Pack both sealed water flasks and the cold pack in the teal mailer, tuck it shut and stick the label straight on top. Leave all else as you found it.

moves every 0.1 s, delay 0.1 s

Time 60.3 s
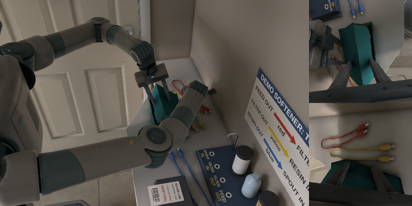C543 R537732483492588547516547413072e500661378 L511710480528596505406528484059e440657542

hold
hold
L500500499
hold
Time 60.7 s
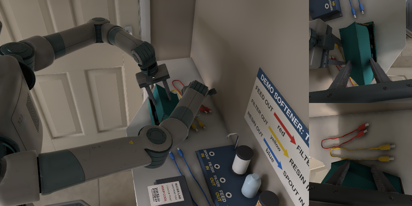C543 R537732483492588547516547413072e500661378 L512711480528596505406529484059e440657542

hold
L499502499
L498505499
L497510498
L496512498
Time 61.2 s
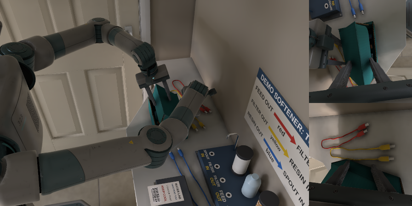C543 R537732483492588547516547413072e500661378 L512712480528596505406529484059e440657542

L494513498
L491514498500500501500
L488514497499500505500
L486512497498500509500
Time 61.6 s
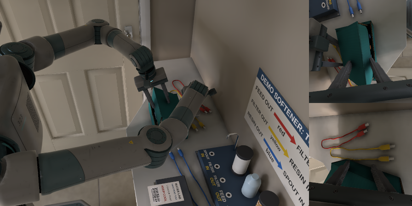C543 R537732483492588547516547413072e500661378 L510715480529596505406529484060e438659542

L487510497497500514500
L488508497497500517500
L490508497497500518500
L493508497497500519500
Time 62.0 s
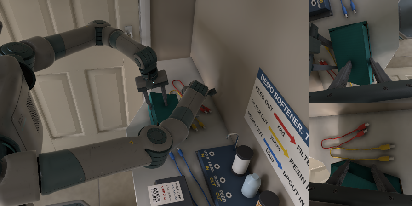C543 R537732483492588547516547413072e500661378 L507719479515599502403515483059e441660541

L495509498497500520500
L496507498497500519500
L497507499497500517500
L497505499498500514500
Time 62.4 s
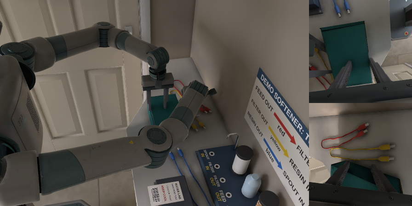C543 R537732483492588547516547413072e500661378 L506721479497600499402497483059e445660537

L497504499498500510500
hold
hold
hold
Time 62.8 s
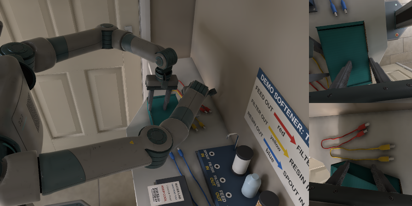C543 R537732483492588547516547413072e500661378 L506722479487599497402487483059e449661535

hold
L498493499
L499485500e503492499
L502475503e504486500
R499496499 L506468507499500500500e504481501
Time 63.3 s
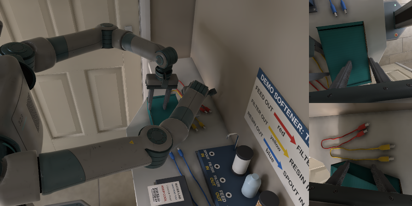C543 R537732483491588547516547413072e500661378 L506720479487599497402486483058e449660535

R501483499 L511466512497500499500e502484502
R504466499500499500500 L516465517496499499500e501483503
R506451495499493497500 L520466522495499499500
R505445490498486494500 L522467524495499499500
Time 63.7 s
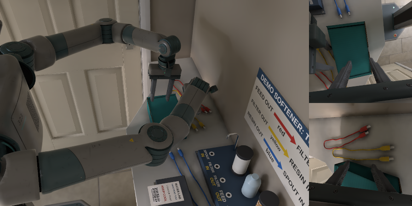C543 R538726483491588547516547413072e500659378 L510710483487599494402486483058e449655536

R502449482497475489500 L522468524495499499500
R497457476496467486500 L522467524495499498500
R494464472495461485500 L522467524495499498500e504477500
R493467471495458485500 L522468524495499498500e505475499
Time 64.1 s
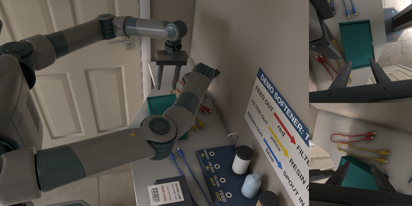C543 R539711478490591541543541420072e503649376 L517700491488599488402486483058e450650536

R493467470495456486500 L521469523495499498500e507477497
R493468470496456487500 L520471522496500499500e509481494
R493468470496456489500 L517476518497500499500
R493469469496455490500 L513481514497500499500
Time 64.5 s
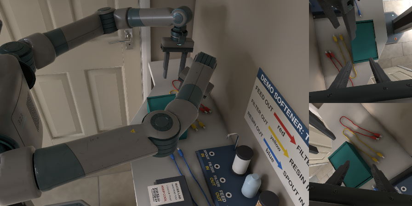C543 R537702470488594531581528448072e505641373 L524691499489598483402486483058e451643536

R493468469496455491500 L508487508
R493468470496455492500
R493470473497459493500
R494475477498465495500
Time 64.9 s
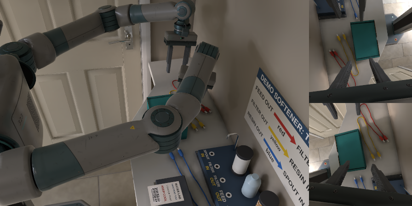C543 R536692461485597521598517491072e506634371 L527687502490597480402487483058e452640535

R495483483498476497500
R497490490
hold
hold
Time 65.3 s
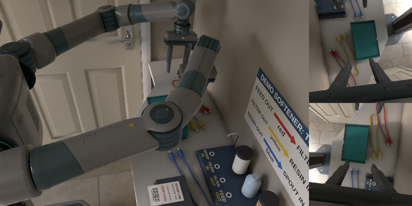C543 R535687456484598515598513516072e506630370 L527687502490598480402487483058e452640535

hold
hold
hold
R499499497 L500499498 B500501500
L500499497
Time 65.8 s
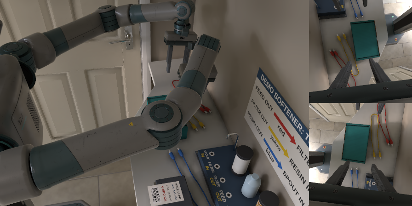C543 R535687456484598514598514517072e506630370 L527687502490598480402487483058e452640535

R500499496 L501499496 B499503500
R501499495 L501499495 B499504500
R501499493 L501498494 B498505500
R501499492 L502498493 B498505500
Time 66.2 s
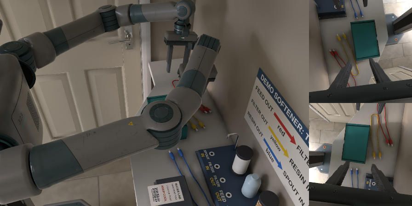C543 R535687456484598514598514517072e506630371 L527687502490598480402487483058e452640536

R502499490 L503498491 B498506500
R503499489 L503498489 B498507500
R504499489 L504499489 B498508500
R504499489 L504499488 B498509500
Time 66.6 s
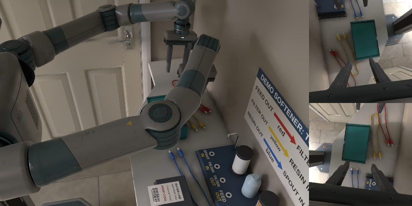C543 R534687456484598515598514517072e505630371 L527687502490598480402487483058e452640537

R504499488 L504499488 B497510500
R505499486 L505499487 B497510500
R505499485 L505499485 B497511500
R506499484 L506498484 B497512500
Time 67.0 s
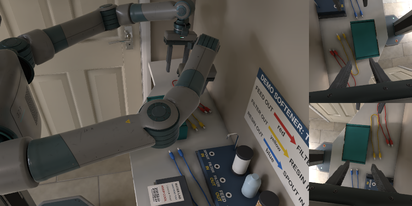C543 R534687457484598514598513517072e504630372 L526687503490598480402487483058e453640539

R507499483 L507499483 B496512500
R507499483 L507499483 B496513500
R507498481 L507498482 B496514500
R507499481 L508498481 B496514500
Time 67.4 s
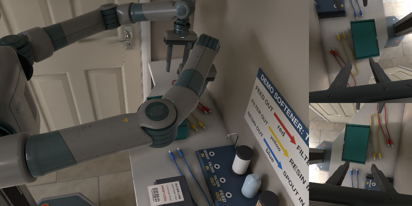C543 R534687457484598515598513517072e503630373 L526687503490598480402487483058e453640541

R508499481 L508499481 B495514500
R508499479 L508499479 B495515500
R508499479 L508499478 B495516500
R508499479 L509499479 B496516500
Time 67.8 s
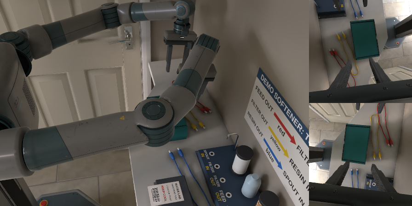C543 R534687457484598515598513517072e501630374 L526687503490598480402487483058e454640543

R509499479 L509499479 B496516500
R509499478 L510499478 B495516500
R510499477 L509499478 B495517500
R509498477 L509498477 B495517500
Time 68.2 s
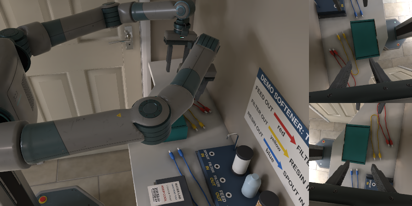C543 R534687457484598515598514517072e498631376 L526687503490598480402487483058e455640545

R509498478 L509498478e514496482 B495517500
R510499477 L510499478 B495517500
R510499477 L510499477 B495518500
R510499477 L510499477 B495517500
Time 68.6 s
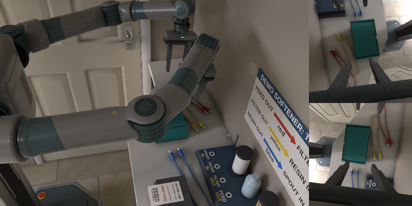C543 R534687457484598515598514517072e496631378 L526687503490598480402487483058e455639547

R509499477 L509498477 B495517500
R509499477 L509498477 B495517500
R509499477 L510498477 B495517500
R509499478 L509499478 B495517500
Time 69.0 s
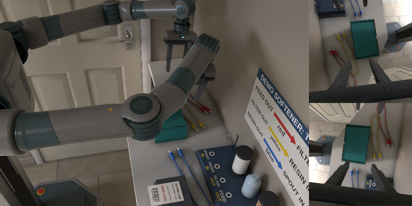C543 R534687457484598515598514517072e493631379 L526687503490598480402487483058e455639548

R509499478 L509499478 B495516500
R509499478 L509499479 B495516500
R509499478 L509499479 B495516500
R508499479 L509499479 B496516499
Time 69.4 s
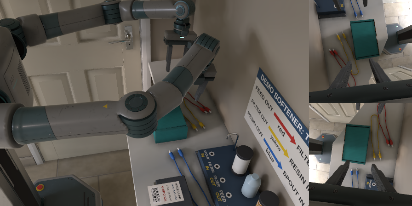C543 R534687457484598515598514517072e490631382 L526687503490598480402487483058e456639549

R508499481 L508499480 B496515500
R508500481 L508499481 B496514500
R508500482 L507499481 B496514500
R507499482 L507498482 B496513500
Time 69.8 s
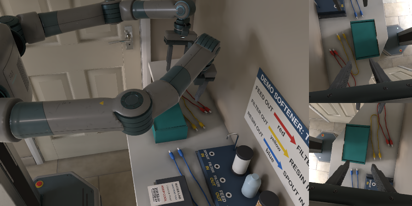C543 R534687457484598515598514516072e487631384 L527687503490598480402487484058e456638549

R506499483 L506499483 B496513500
R506499484 L506499484 B496512500
R506499484 L506499484 B497511500
R505499486 L506499486 B497510500
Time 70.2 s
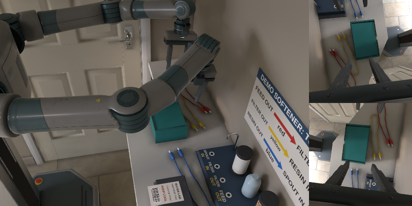C543 R534687456484598515598514516072e485631386 L526687503490598480402487484058e456638549

R505499486 L505499486 B497510500
R504499487 L504499487 B497510500
R504498488e501501502 L503499489e506495484 B498509500
R503498490 L503499490 B498508500
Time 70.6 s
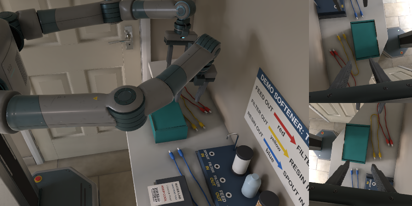C543 R534687456484598515598514516072e483631388 L527687502490598480402487483058e456637548

R503499491 L503499491 B498506500
R503500491 L503499492 B498505500
R502499492 L502499492 B498505500
R501499494 L501499493 B499505500
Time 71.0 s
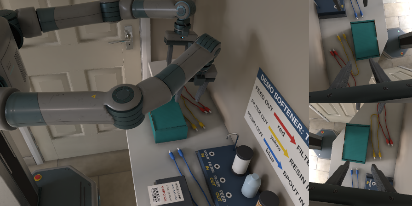C543 R535687456484598515598514517072e481631390 L527687502490598480402487483058e455636548

R500499496 L500499496
R500499497 L500499498 B499502500
L500499498
hold
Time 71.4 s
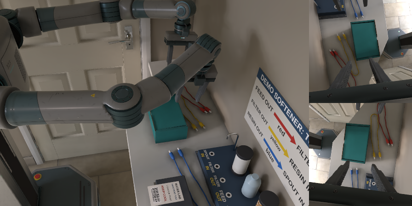C543 R535687456484598515598514516072e481631390 L527687502490598480402487484058e455636547

L498498499
hold
hold
hold
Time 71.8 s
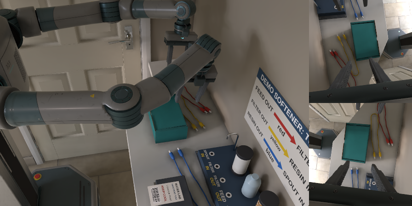C543 R535687455484598515598514516072e481631390 L527687502490598480402487483058e455635547

hold
R491503487500500496500 L498499486
R484508472500500492500 L499499472500499500500
R475514456500501488500 L500499460
R469517447500501485500 L500498457501499500500
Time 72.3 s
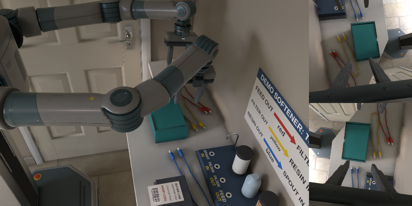C543 R533688453487598514598510516072e480632384 L527687499490598480402487483058e456636545

R465519441500501484500 L499498467
R463519440500501483500
R462520439500501482500
R461520439500501482500
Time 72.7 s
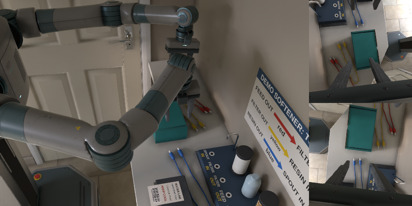C543 R523694433507599514598491515072e470636349 L527687487490598481402487482058e458635537

R461520438500500482500
R461519437500500482500
R462520436499500482500
R462519437499501482500
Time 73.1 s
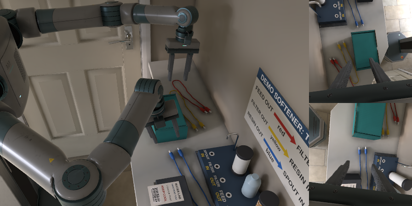C543 R513700416525596514595473515072e458640330 L527687487490598481403487482058e458635537

R462519437499501482500
R461518438499501482500
R461518438500501482500
R462517439500501482500
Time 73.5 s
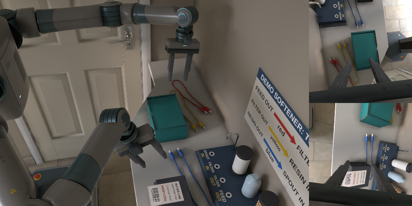C543 R500708393546588512587452514072e430644306 L527687487490598481402487482058e458635537

R465515444500501484500
R469512453499500486500
R478507468499500491500
R487504483
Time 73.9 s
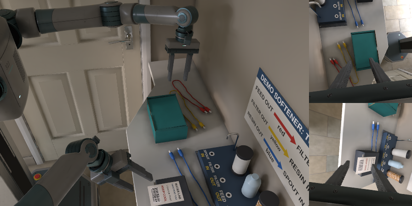C543 R491712377560579512578439513072e410643296 L527687487490598481402487482058e458635537

R494501494500500498500
hold
hold
R498499500
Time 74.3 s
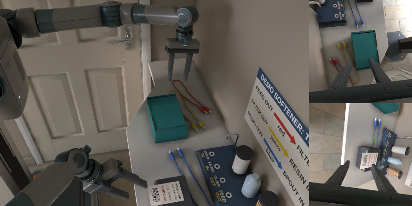C543 R488713373563577512575436513072e403641294 L528687487490598481402487482058e458635537

hold
hold
hold
R499499503 L498499503
hold
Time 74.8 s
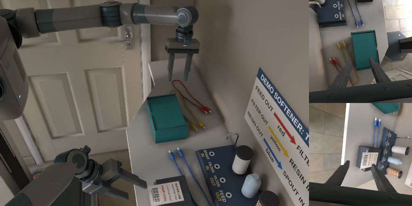C543 R487713373563577512575436513072e403641294 L527687487490598481402487482058e458635537

R499499503 L497499503
hold
hold
hold
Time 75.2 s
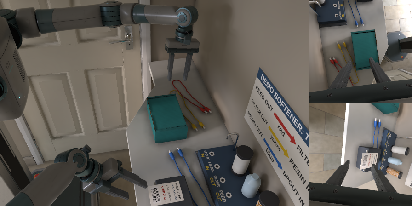C543 R488713373563577512575436513072e404641294 L527687488490598481402487482058e458636538

R507506501500500500468
R515513502
R522519503
R524521504
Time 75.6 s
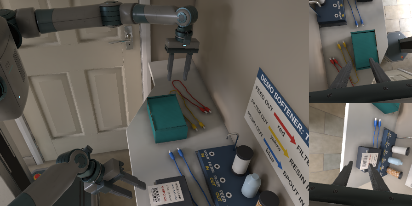C543 R490716373563577512576436513040e407643295 L527687488490598481402487482058e458636538

R523518504
R519514504
R516509503e517505507
R513506504
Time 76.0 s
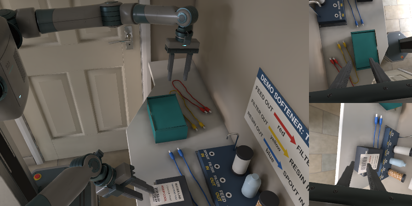C543 R497721374563577512576436513040e411645297 L527687488490598481402487482058e458636538

R510503502
hold
hold
R499499501
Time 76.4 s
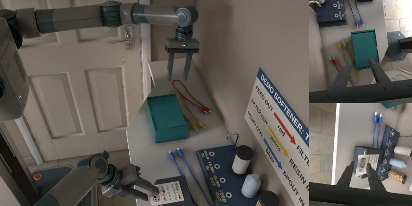C543 R501723375563577512576436513040e415646298 L527687488490598481402487482058e458636538

hold
R499499501499499500500
R499499501
R499499501
hold
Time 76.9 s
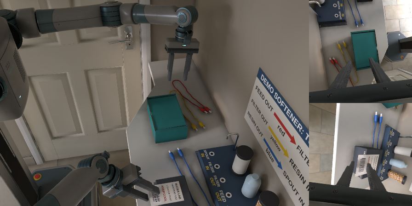C543 R501723375563577512575436514040e415646298 L527687488490598481402487482058e458636538

R498499501500500500460 L498499501500500500460
L498499501500500500460
L498499501500500500460
R500499501500500499500 L499499501500500499471
hold
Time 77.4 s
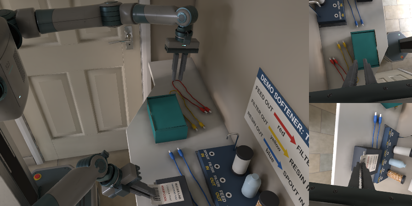C543 R501722375564576512575435514006e414646298 L527687488490598481402487482018e458636538

hold
R500503501
R501494501
R503483501
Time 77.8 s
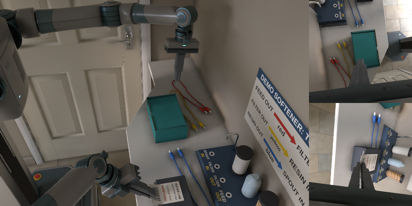C543 R501722375565575512574434514005e414646298 L527687488491598481402487482000e458636538

R505474502
R506470502
R509464503
R513465504 L496497501
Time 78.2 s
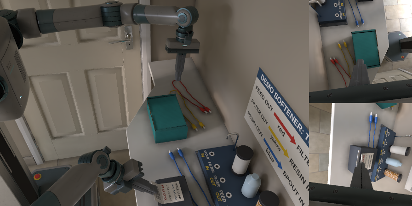C543 R503716375564576512575435514000e414644298 L528687488491598481402487482000e458636538

R517465505
R517467506
R514470515
R510474526
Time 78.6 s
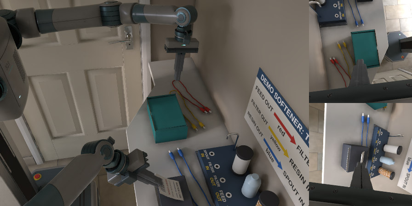C543 R507705376563577512575436514000e417643299 L527687488491598481402487482000e458636538

R507481541e541500522
R505488552e550501529
R504493559
R503495562
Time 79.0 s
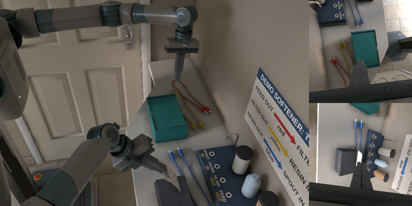C543 R511699386563577512575436514000e427642304 L527687488491598481402487482000e458636538

R503496563
R503495563
R503496563
R503496563
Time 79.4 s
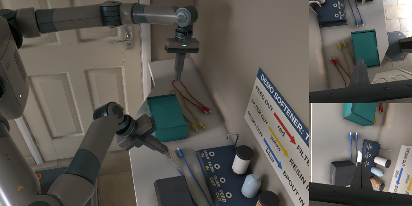C543 R512698405563577512575436514000e444644317 L527687488491598481402487482000e458636538

R503496563e547504556
R503496563e544502558
R503496562e540501558
R502496562
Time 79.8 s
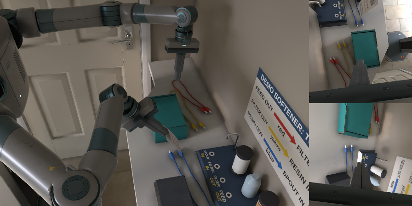C543 R514697425563577512575436514000e459646333 L527687488491598481402487482000e458636538

R502496562
R502496563
R503496563
R503496563
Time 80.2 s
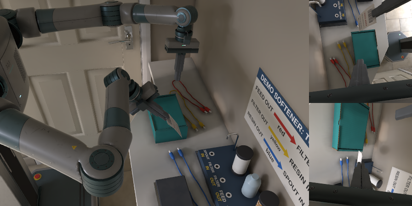C543 R515696444563577512575436514000e470646352 L527687488491598481402487482000e458636538

R503496563
R503496562
R502496558e513498558
R502497552
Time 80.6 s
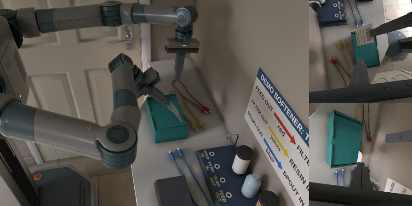C543 R517696466563577511575436514000e478647376 L527687488491598481402487482000e458636538

R500497536
R500498520
hold
R499499502
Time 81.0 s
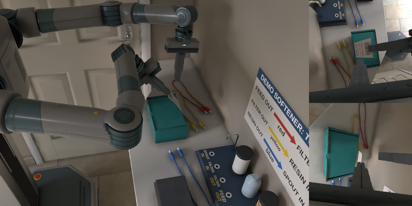C543 R518695477563577511575436514000e480646385 L527687488491598481402487482000e458636538

hold
hold
hold
hold
hold
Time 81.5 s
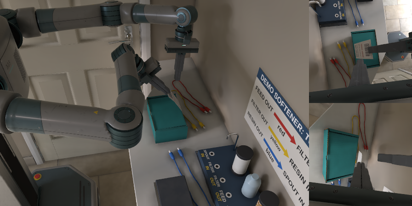C543 R518695477563576512575436514000e480646385 L527687488491598481402487482000e458636538

L498499499
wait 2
R498502499 L498506497
R498505499 L498514494
R497509499 L498520491
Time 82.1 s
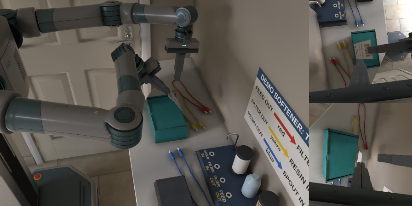C543 R518695477563576512575436514000e480646385 L527687488491598481402487482000e458636538

R498512499 L498523489
R497513499 L498524489499499500500
R496514499 L497524489
R493513499 L497524489
